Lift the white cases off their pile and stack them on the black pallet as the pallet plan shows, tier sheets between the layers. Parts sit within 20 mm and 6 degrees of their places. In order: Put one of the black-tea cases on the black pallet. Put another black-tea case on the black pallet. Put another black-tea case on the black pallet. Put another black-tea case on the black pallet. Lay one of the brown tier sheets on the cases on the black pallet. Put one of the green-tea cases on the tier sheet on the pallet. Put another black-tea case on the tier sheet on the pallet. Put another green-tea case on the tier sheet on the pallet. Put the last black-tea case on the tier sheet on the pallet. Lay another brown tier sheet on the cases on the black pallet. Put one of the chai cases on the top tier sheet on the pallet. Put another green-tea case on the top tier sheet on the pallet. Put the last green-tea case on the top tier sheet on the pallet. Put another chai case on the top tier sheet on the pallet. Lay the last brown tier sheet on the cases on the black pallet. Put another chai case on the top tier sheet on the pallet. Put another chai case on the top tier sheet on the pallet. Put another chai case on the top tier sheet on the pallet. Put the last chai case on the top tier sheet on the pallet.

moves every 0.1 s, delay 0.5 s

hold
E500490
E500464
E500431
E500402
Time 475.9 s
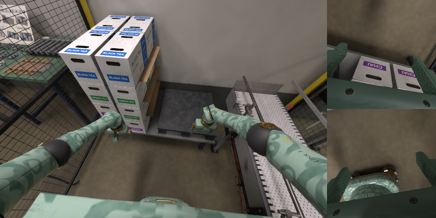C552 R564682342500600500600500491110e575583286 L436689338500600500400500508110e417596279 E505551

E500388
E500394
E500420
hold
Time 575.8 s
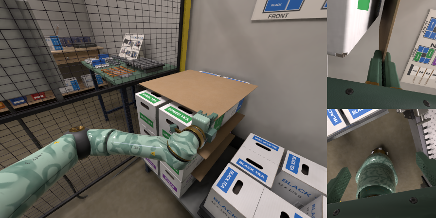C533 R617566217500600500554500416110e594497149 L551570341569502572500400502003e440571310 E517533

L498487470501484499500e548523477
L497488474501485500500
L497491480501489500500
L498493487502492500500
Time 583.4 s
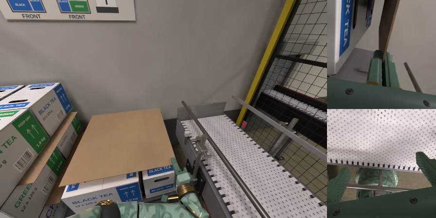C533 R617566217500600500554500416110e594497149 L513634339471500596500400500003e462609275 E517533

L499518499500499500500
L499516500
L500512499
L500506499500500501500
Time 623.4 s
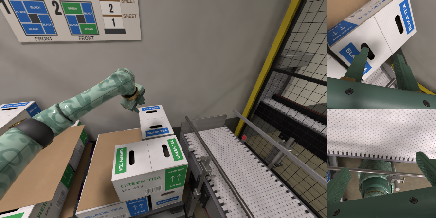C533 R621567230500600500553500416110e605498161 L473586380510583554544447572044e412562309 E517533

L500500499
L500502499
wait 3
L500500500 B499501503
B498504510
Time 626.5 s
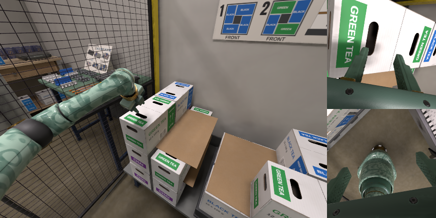C533 R622567230500600500553500416110e605498160 L473586380511583554546448572044e413563309 E517533

L505508507
L507514510
L507517512
L504516511
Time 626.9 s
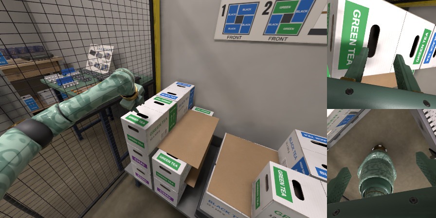C533 R621567230500600500554500416110e605498161 L473586380511583554546448572044e412563309 E517533

L502512508
L500506504
hold
hold
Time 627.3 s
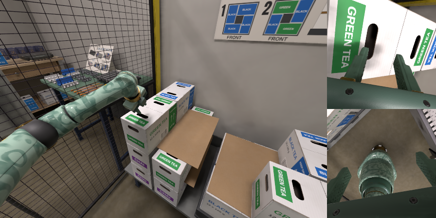C533 R621567230500600500554500416110e605498161 L475591383511584554546448572044e414564310 E517533

hold
hold
hold
hold
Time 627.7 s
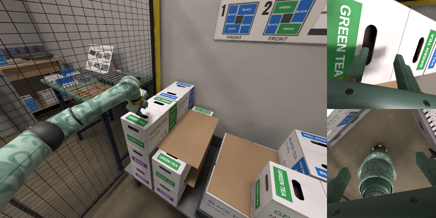C533 R621567230500600500554500416110e605498161 L476595386510583554546448572044e417566310 E517533

hold
L500503504
L501507508500501499500
L502510508
L502510507
L502510507501500500500
L502509508
L503508508
L503507508501500500500
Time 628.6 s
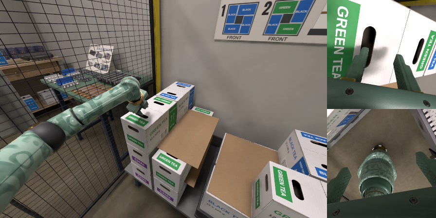C533 R621567230500600500553500416110e605498161 L476596388511583554546448572044e418567310 E517533

L502508507504500498500
L501508507507500495500
L501507507511500493500
L501503505513500491496
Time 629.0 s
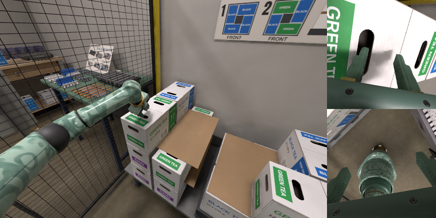C533 R621567230500600500554500416110e605498161 L477601392512583554546447571044e421569311 E517533

L501499502513500492500
L500497500511500493496
L500498500
L501498501503501498496
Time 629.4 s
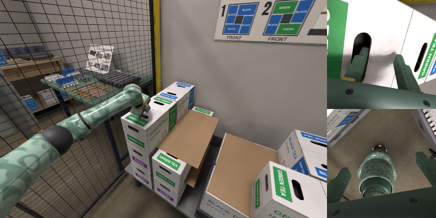C533 R621567230500600500553500416110e605498161 L478605395514580558544442568044e421571310 E517533

hold
L501497501503501498496
hold
hold
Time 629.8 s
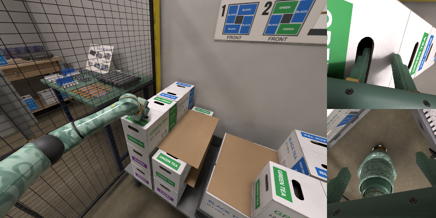C533 R621567230500600500553500416110e605498161 L478605396522567571537427558036e415576306 E517533

L500490500
L499482499
L498471496503500499500
L496463492
L495466484505503496500
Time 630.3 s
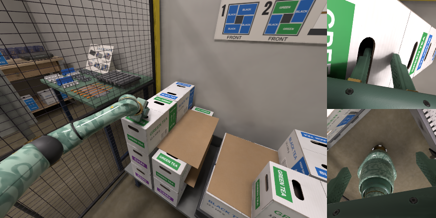C533 R621567230500600500554500416110e605498161 L478606396522567571537427557033e415576305 E517533

L493470474505508496500
L491479462504512497500
L491483455505515498500
L494488454505517497500
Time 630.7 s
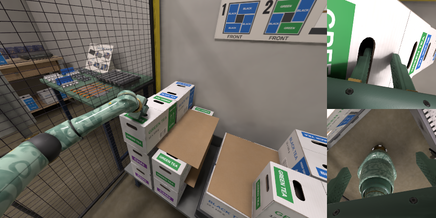C534 R621567230500600500554500416110e605498160 L477601394521569569538429559033e414574305 E517533

L495489459504516497500
L496490470504513497500
L498491480504508498500
L499491490
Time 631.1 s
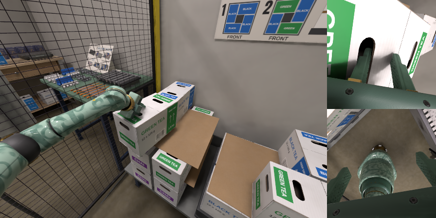C534 R621567230500600500553500416110e605498160 L474593382532568566545428553033e404570301 E517533

hold
L501490499503500496500
hold
hold
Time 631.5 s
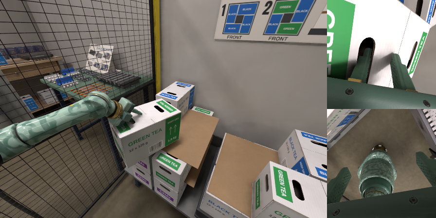C534 R621567230500600500553500416110e605498160 L472593367547567557556427540033e390566292 E517533

hold
B502501497
B505503490
L500494499502500497506 B508506482
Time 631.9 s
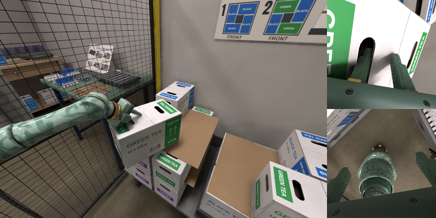C534 R621567230500600500554500416110e605498160 L472592365548567557556427539033e388566291 E517533

B512508474
L500493498 B516509467
B519511461
B522512455
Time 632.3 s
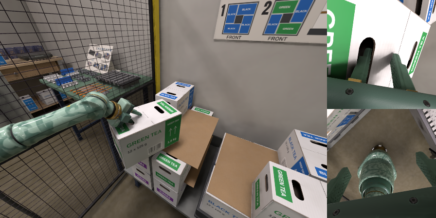C533 R621567230500600500554500416110e605498161 L472592366548567556557427539033e388565290 E517533

B525514449
B527515445
B528516441
B530517439
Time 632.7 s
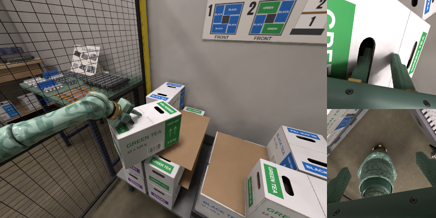C534 R621567230500600500553500416110e606498161 L472592365547568556557428540033e388565288 E517533

L501493498504500495500 B531517437
B531517436
B531517436
B531517437
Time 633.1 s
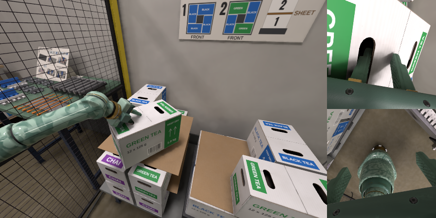C534 R621567230500600500553500416110e606498161 L472592365547568556557428539032e387565287 E517533

B530517438
L500492498504500496500 B529516441
L499493497 B527515446
B524514450
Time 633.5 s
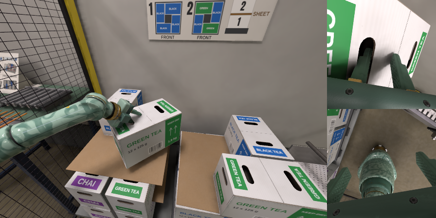C534 R621567230500600500554500416110e606498161 L472592366549566558555426538032e386566285 E517533

B521513455
B519511462
B516509468
L500494497502500497500 B512507475
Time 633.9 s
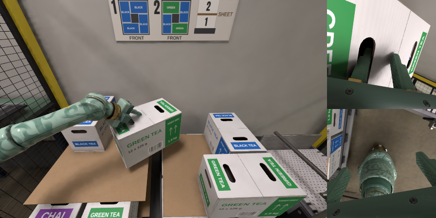C534 R621567230500600500554500416110e606498161 L472592366549565558555425537032e387566286 E517533

B508505483
L499492497 B505503490
hold
hold
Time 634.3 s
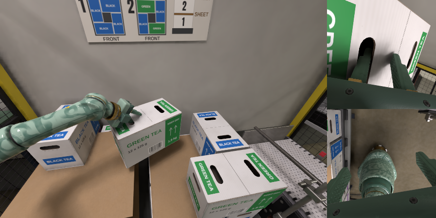C534 R621567230500600500553500416110e606498160 L472592366549565558555426537032e387566288 E517533

L500493498504499496500
hold
hold
hold
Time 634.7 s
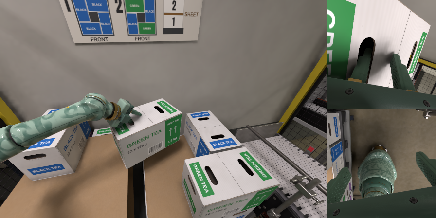C534 R621567230500600500554500416110e605498160 L472592365549566557556426538032e388566289 E517533

hold
hold
L500493497501501497500
hold
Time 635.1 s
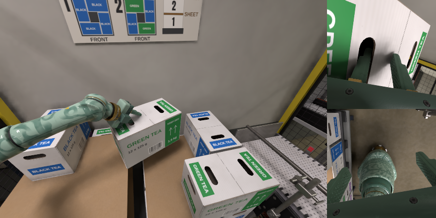C534 R621567230500600500554500416110e605498160 L472592365549565558555425537032e388566289 E517533

L500495496503501497500
L502496493502505498500
L508495495501510498500
L516492506503512497500
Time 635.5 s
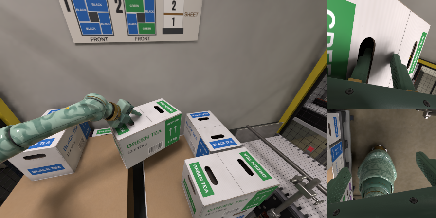C534 R621567230500600500554500416110e605498160 L472592365549565558555426538032e388566290 E517533

L523496520504512496500
L527503531503512497500
L526513534502510498500
L519523532502506498500
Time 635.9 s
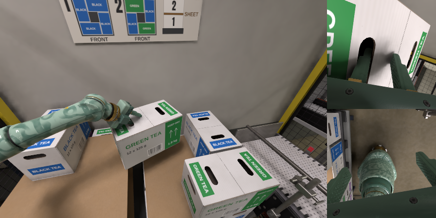C534 R621567230500600500554500416110e605498160 L472593364551565556557426535032e387565289 E517533

L512533525501504498500
L507537518500503498500
L504533513499502498500
L502522508
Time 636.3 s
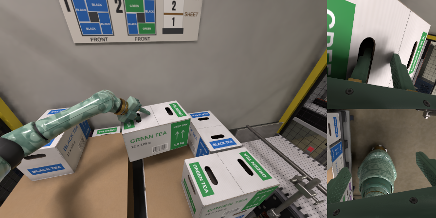C534 R621567230500600500554500416110e605498160 L483596374565564541563425519033e397569297 E517533

L501510503
L500499499501500497500
hold
L500492497
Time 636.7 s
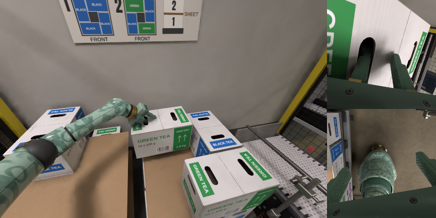C534 R621567230500600500554500416110e605498160 L488610384567564538564425513032e411577303 E517533

hold
hold
L500493497500500496500
L501491498
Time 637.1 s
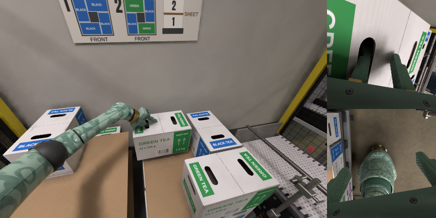C534 R621567230500600500553500416110e605498160 L489619387567565536566426513032e417580304 E517533

L501490497
L501490497
hold
hold
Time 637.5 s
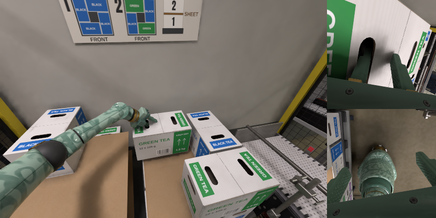C534 R621567230500600500554500416110e605498160 L489619387567565535566426513032e417580304 E517533

L505497500501500496500
L511503501500500496500
L515507501
L514508501499500497500
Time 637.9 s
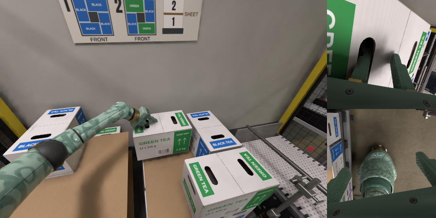C534 R621567230500600500554500416110e605498160 L489618387567565535565426514032e417580304 E517533

L509508500
L504507499
L501505498
L500502498
